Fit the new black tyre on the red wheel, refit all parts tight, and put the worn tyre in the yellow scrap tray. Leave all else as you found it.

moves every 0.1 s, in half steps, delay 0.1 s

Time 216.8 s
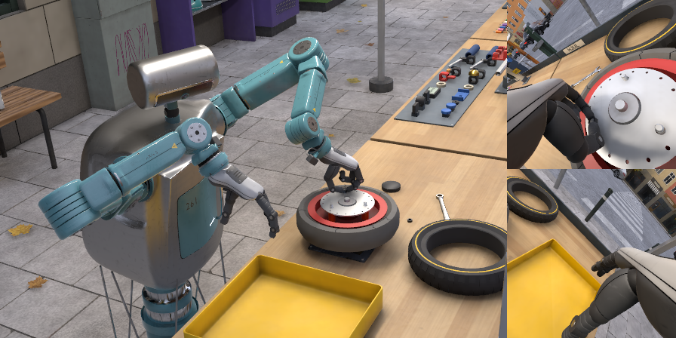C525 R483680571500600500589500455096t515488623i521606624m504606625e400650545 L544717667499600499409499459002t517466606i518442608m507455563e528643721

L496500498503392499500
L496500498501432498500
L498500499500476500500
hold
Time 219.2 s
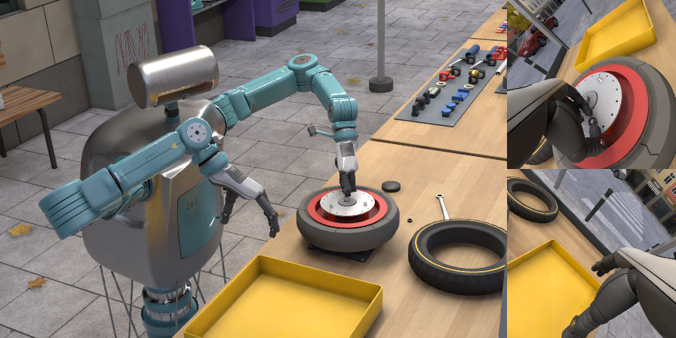C525 R483680571500600500589500455096t515488623i521606624m504606625e400650545 L545717666500600501508499600009t517470606i518435608m506456574e527667757

L497500496500610500500
L497502496499616502500
L497500496498620499500
L496500498499622497500e524498390
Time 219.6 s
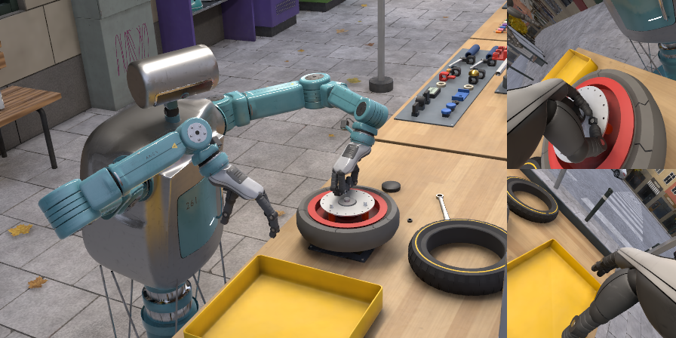C525 R484681571500600500589500455096t515488623i521606624m504606625e400650545 L544717665500600499579501561009t517470606i518435608m506456574e534674740

L496500500501620498500e515484390
L497498501501620498500
L497498501502622496500e496468404
L497500501502622496500e487436413
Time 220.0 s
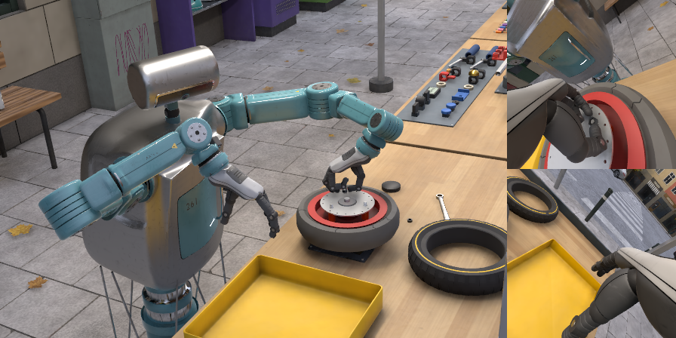C525 R484680571500600500589500455096t515488623i521606624m504606625e400650545 L543718665499600499597501477009t517470606i518435608m506456574e536671718

L499498502502598496500e482428437
L502498501501552498500
hold
hold
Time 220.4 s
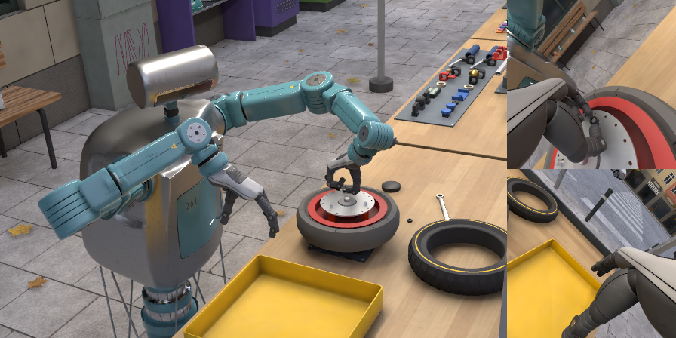C525 R483680571500600500589500455096t515488623i521606624m504606625e400650545 L543717665499600499577500436009t517470606i518435608m506456574e533662710

hold
L500500500501496498500t500495500i500505500
L500500500501490498500
L500500500500482500500i500505500
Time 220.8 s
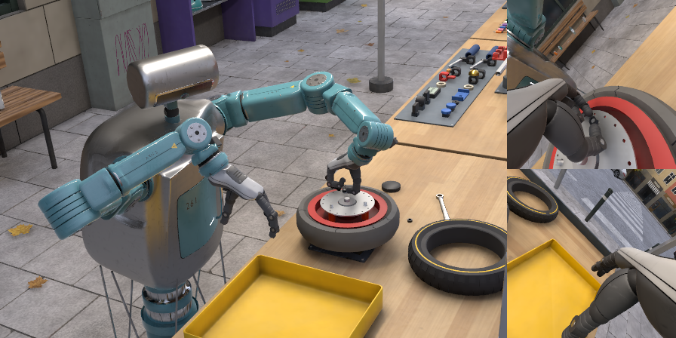C525 R483680571500600500589500455096t515488623i521606624m504606625e400650545 L543717665500600500579500439005t517467606i518439608m507456574e534662710

L500500500500468500500t500503500i500505500
L502500501500436500500t500503500i500501500e505500532
L503500499500406500500t501500499i501502498m500500499
L504500500500392500500t501496498i501503497m500500497e503496577
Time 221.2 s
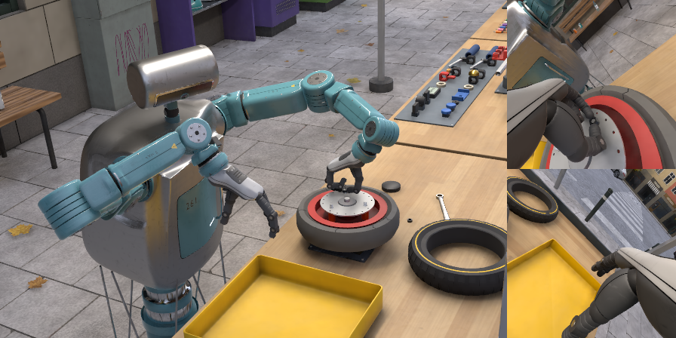C525 R483681571500600500589500455096t515488623i521606624m504606625e400650545 L543717665500600500598500479005t517469606i518441608m507456574e535663717

L503500499499388502500
L503498499497388501500t500497499i500504499m500500497
L504498502498388499500m500500497e484490603
L504500502500388500500t500497500m500500497
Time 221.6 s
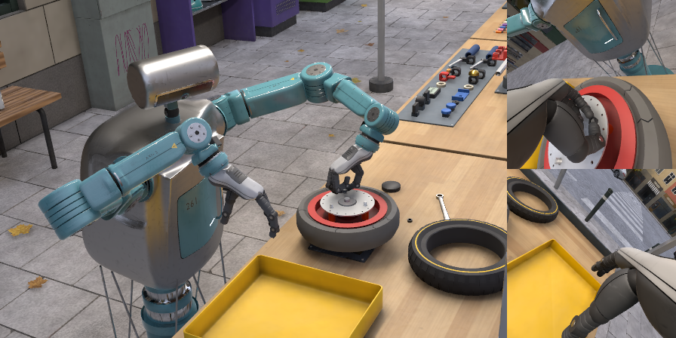C525 R483680571500600500589500455096t515488623i521606624m504606625e400650545 L544717665501600500582499557002t518466605i518442608m507456570e533661737

Re500500500 L503500504499388502500m500500497e468476592
L503502504497392501500m500500497
L501502503498398499500m500500497e462456557
L501500503500412500500
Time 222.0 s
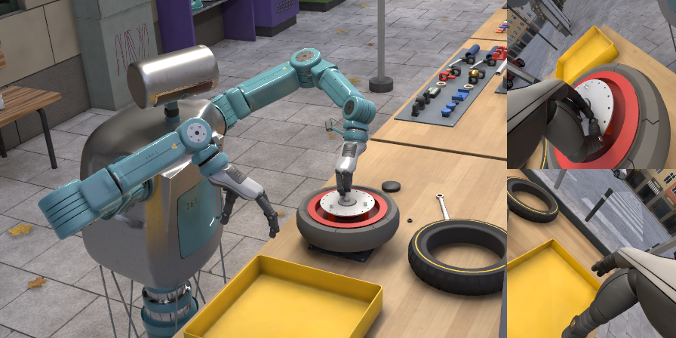C525 R483680571500600500589500455096t515488623i521606624m504606625e400650545 L545717665500600500517500599002t518466606i518442608m507456566e526655754

L501500503500428500500m500500497
L499502502500436500500
L498500504500438500500e475440486
L498502504499440502500m500499499e485464490
